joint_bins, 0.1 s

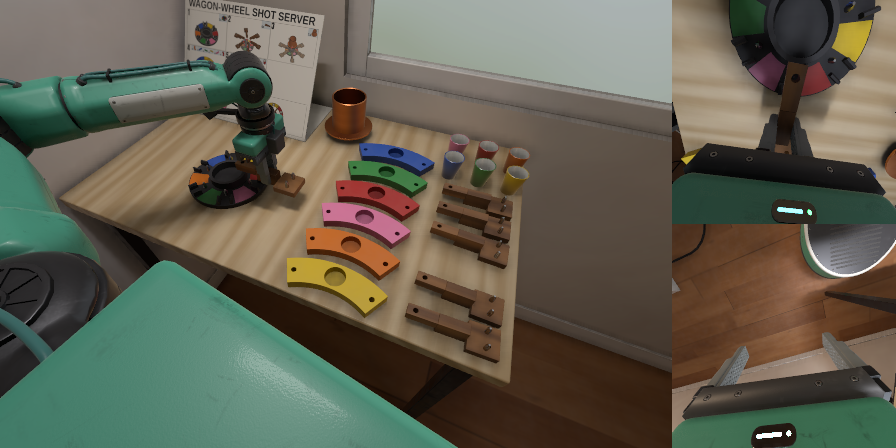R joints 30 116 -29 131 -70 78 -154, 337 -469 969, 0 0 -100, 0 100 0, 110. L joints 85 79 -87 115 88 -88 -45, 479 434 865, 1 0 -100, 99 14 1, 19. Torso joints 531. Base. Head 32 50. Camera 118 40 1317, 54 33 -77, 52 -85 0

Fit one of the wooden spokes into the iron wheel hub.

128 128 128 128 128 128 128 255 125 127 127 127 126 131 131 0 128 128 128 128 128 128
